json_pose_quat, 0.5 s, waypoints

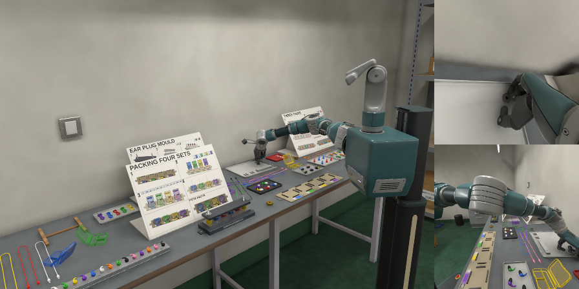R 364 -766 -1, 1 0 -100, -1 -100 0, 19, tips 17 23 106, 17 69 107, 6 44 74, -10 40 66, -22 39 60. Base. Camera 612 1103 668, 0 -96 -27, -100 2 -5
{"arm": {"position": [0.364, -0.766, -0.001], "rotation": [0.000, -1.000, 0.007, -0.005], "gripper": 0.019, "thumb": [0.017, 0.023, 0.106], "index": [0.017, 0.069, 0.107], "middle": [0.006, 0.044, 0.074], "ring": [-0.010, 0.040, 0.066], "little": [-0.022, 0.039, 0.060]}, "base": [0.000, 0.000, 0.000]}

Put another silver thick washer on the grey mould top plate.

{"arm": {"position": [0.363, -0.767, -0.003], "rotation": [0.000, -1.000, 0.008, -0.005], "gripper": 0.009, "thumb": [0.017, 0.028, 0.106], "index": [0.018, 0.061, 0.108], "middle": [0.006, 0.044, 0.073], "little": [-0.021, 0.039, 0.060]}}
